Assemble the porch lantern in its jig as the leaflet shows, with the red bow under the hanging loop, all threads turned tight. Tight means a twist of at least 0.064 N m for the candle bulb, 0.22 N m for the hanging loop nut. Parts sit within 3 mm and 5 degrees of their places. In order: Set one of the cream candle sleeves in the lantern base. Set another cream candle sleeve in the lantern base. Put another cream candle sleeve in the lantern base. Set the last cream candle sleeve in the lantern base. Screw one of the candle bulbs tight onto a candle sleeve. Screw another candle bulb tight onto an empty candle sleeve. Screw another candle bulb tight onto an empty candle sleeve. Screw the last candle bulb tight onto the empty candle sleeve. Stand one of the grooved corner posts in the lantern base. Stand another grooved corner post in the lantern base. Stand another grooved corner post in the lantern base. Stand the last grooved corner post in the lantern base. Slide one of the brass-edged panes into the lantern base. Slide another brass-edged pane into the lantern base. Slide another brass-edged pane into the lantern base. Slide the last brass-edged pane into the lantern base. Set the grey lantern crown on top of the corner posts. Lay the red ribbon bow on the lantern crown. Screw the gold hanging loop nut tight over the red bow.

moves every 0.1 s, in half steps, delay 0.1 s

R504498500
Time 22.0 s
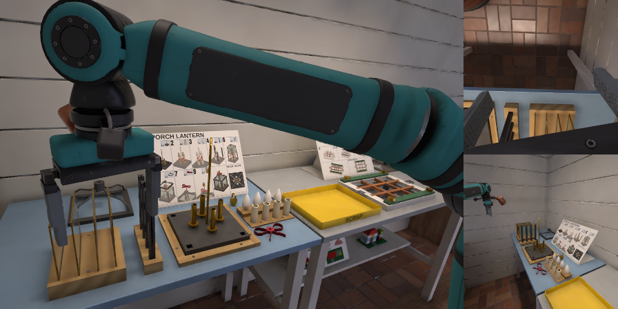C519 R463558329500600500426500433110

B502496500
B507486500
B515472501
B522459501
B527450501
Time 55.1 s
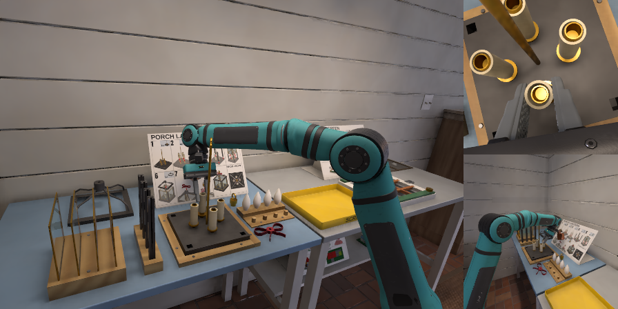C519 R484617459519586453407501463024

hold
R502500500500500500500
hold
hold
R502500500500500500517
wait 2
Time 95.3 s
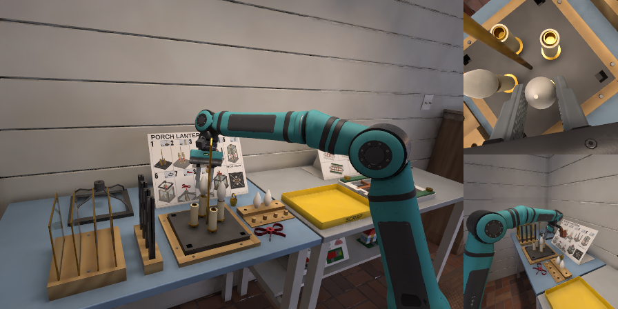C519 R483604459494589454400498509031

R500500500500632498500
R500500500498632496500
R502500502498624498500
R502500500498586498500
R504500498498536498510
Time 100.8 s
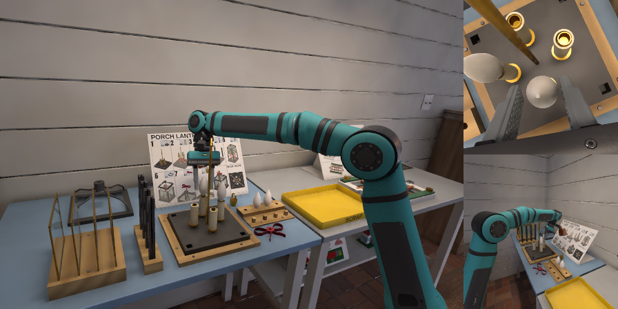C519 R484605460515589458406499465041

R502498498498498500486
R502496498500568500500
R502496498500616500500
R500498498500640500500
R500498500500644500500
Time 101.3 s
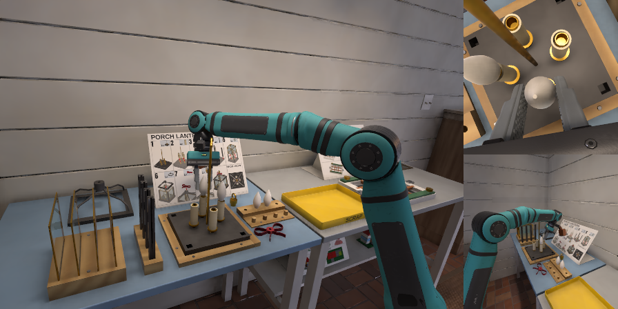C519 R484605459504589455401499488031

R498498500500646498495
R498498502498644498500
R498498502498642498500
R500498502498618500500
R502498500498572498500
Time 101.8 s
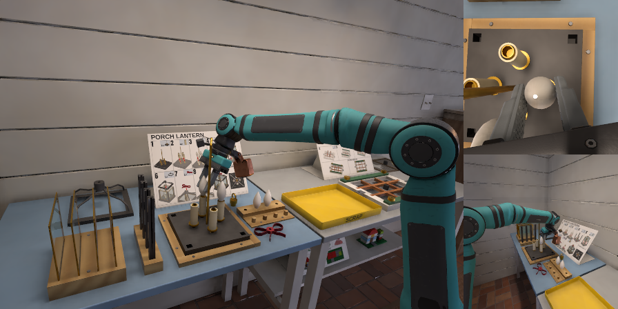C519 R482605460461589475443499582031

R504498498498530498500
hold
hold
hold
R504498498498454500510
R506498496500408500500
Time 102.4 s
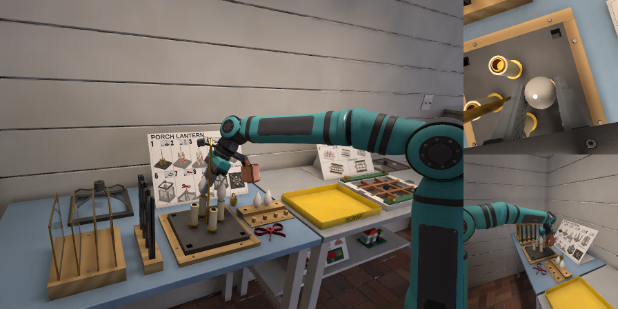C519 R482605460457589483462499592031

R504498498500370500500
R504500498500360500500
R506498496498356498500
R508498497498356498500
R508496497498356498500
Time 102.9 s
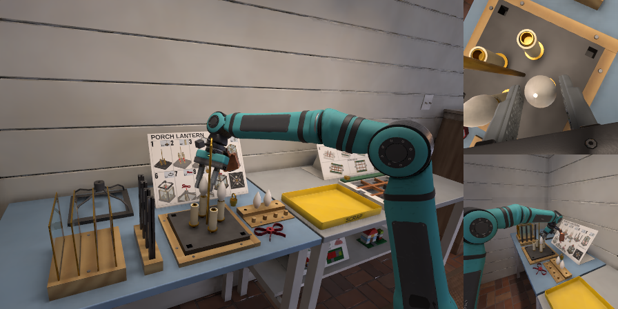C519 R483605460485589458405499532041

R506496500498362500500
R504496500498400500500
R502498500498452498486
R504498500500528498500
R502498498500590500500
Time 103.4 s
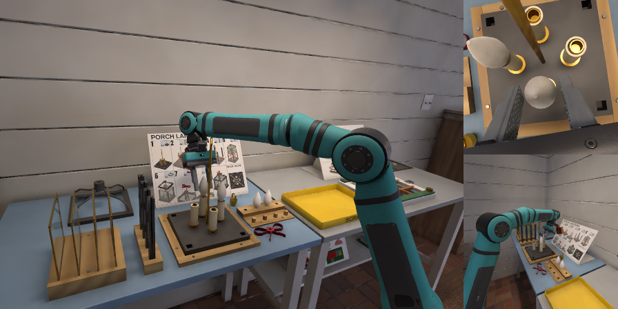C519 R484605460523589460415499448041

R500496498500630502500
R498496498500642502500
R498496500500644500500
R498496500500642500500
R498496502500640500495
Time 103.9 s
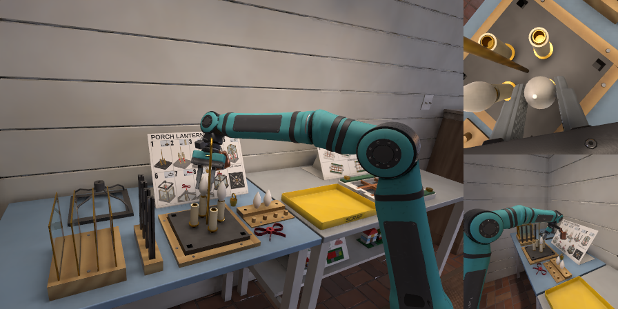C519 R483605459485589456405499530031

R500496502500636500500
R500496502498600498500
R502496500498550498510
R502498498498478498500
R504498496500420498500
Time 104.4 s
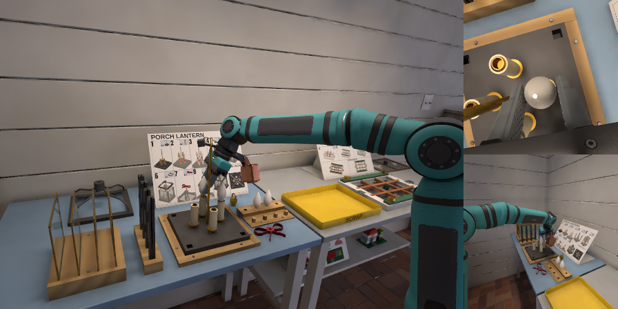C519 R483605460457589483461499592041

R504500498500378500500
R506498496500360500500
R506498496498356500500
R508496495498356500500
R508498497498356500500
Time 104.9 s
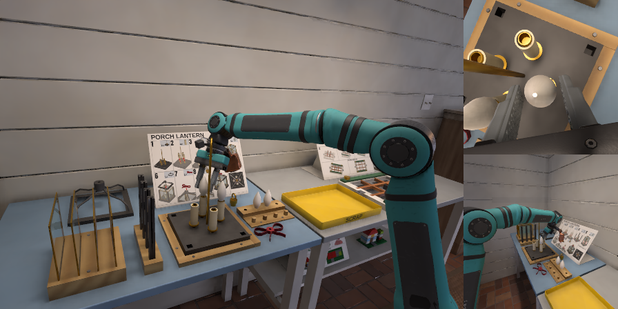C519 R483605460483589458407499536041

R508498499500356500500
R504498500500390498500
R502496500500440498486
R502496498498514498500
R502496500500580500500
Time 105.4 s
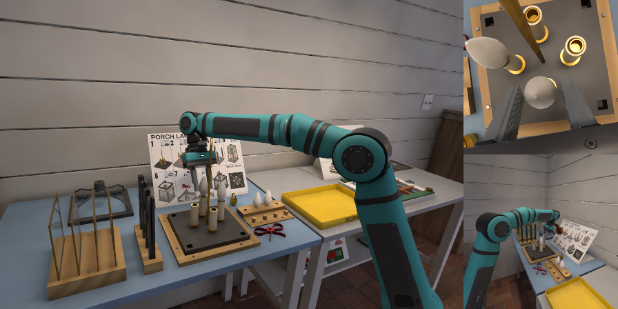C519 R484605459523589461415500448040

R500496498500624500500
R500498500500642500500
R498498500500644500495
R498498500500646500500
R498498500498644498500
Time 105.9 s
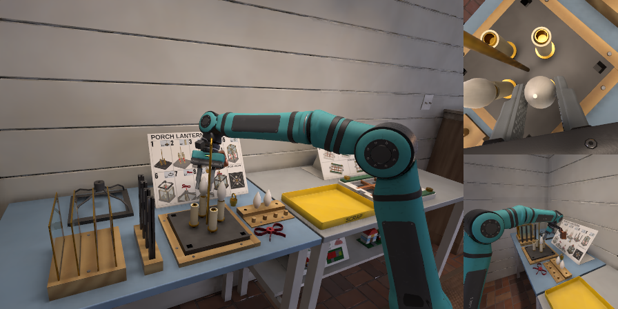C519 R483605459487589456403498525031

R500498500498640498500
R502498500498608498500
R502498500498562498510
R504498498498496498500
R504498498498432498500
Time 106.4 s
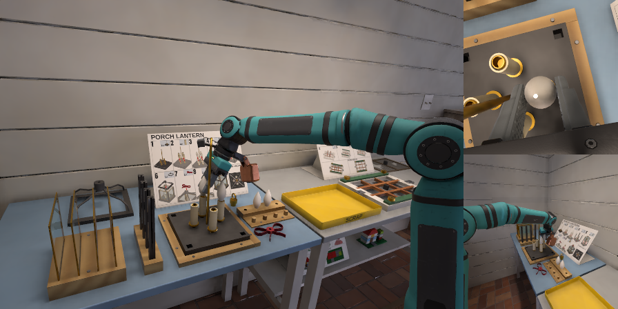C519 R483605460457589483460498592041

R504498498500386500500
R504498498498364500500
R506498496498356500500
R508498495498356500500
R508498497500356500500
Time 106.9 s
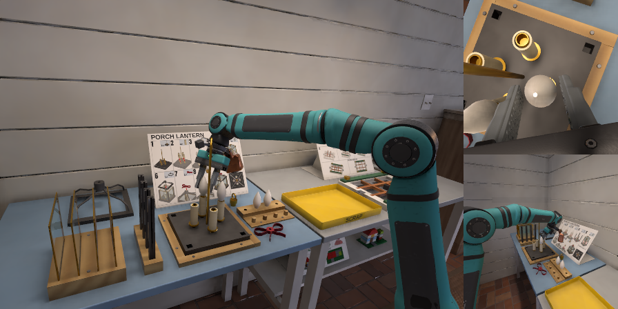C519 R483605460481589459408499540041

R506496500500356500500
R506496500500382498500
R502496500498428498500
R504498498498498498486
R502498498500568500500
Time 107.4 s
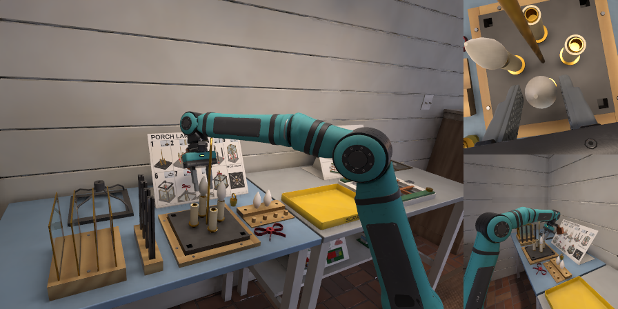C519 R484605459523589461414499448041

R502498498500618500500
R500496500500640500500
R500498500500644500500
R498498500500644498495
R498498502500644498500
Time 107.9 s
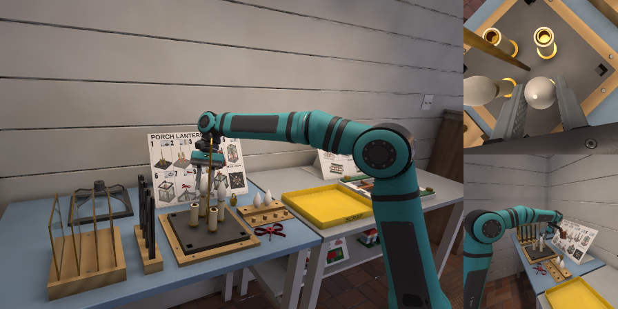C519 R483606459489589455402499521031

R500498502498642498500
R500498502498618500500
R502498500498572500500
R504498498498510498510
R504498496498444498500
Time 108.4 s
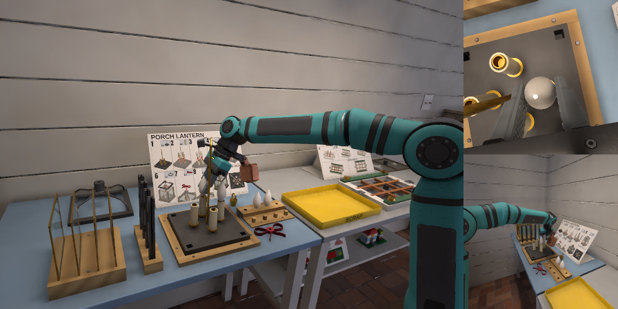C519 R482606460457589483459498591031

R506498498500394498500
R504498498500366500500
R506498498498358500500
R506496496498356500500
R506496498498356498500
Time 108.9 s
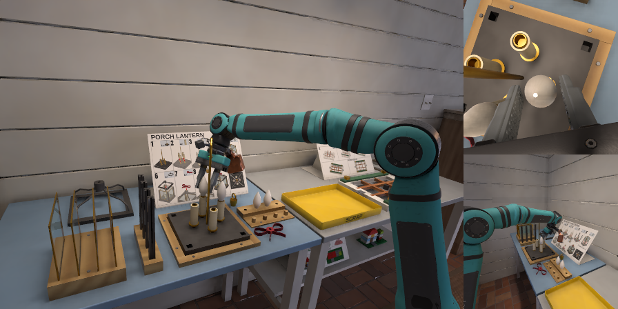C519 R483606460479589460410499544041

R506496498500356498500
R506498500498374498500
R504498498498418500500
R504498498498482500486
R502496498500554500500
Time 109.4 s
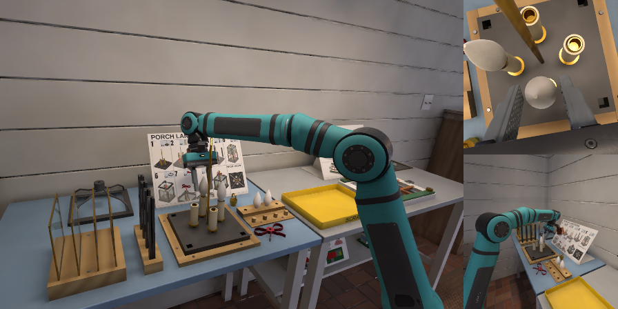C519 R484606460523589460414499450041

R502496500500608500500
R500496500500636500500
R500498500500646500500
R498498500500646498495
R498498502500644498500
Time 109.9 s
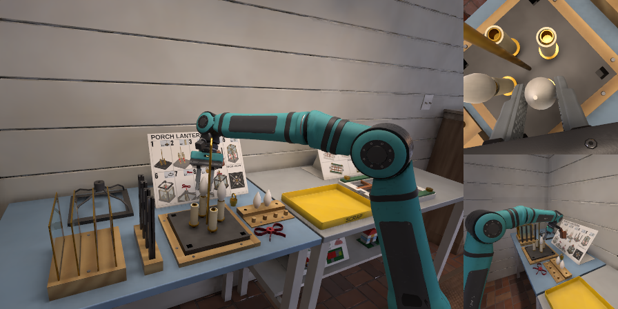C519 R483606459491589455401499516031

R500498502498640498500
R500498502498626498500
R502498500498582498500
R504498500498538498500
hold
